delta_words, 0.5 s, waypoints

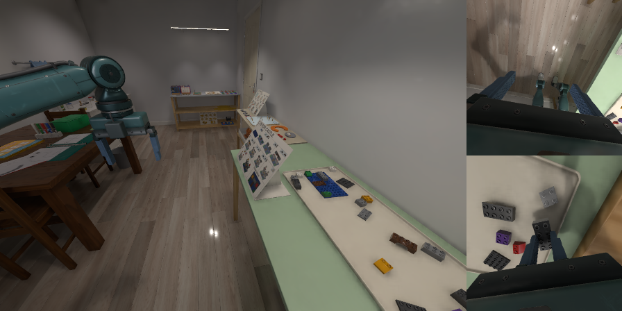R 647 493 44, 1 100 0, 64 0 -77, 25. L -274 225 371, 0 100 0, 98 0 19, 110. Base. Camera 570, 0 51 86, 100 0 0

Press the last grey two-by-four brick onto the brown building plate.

R right 0 close 24 L right 0 B513500500
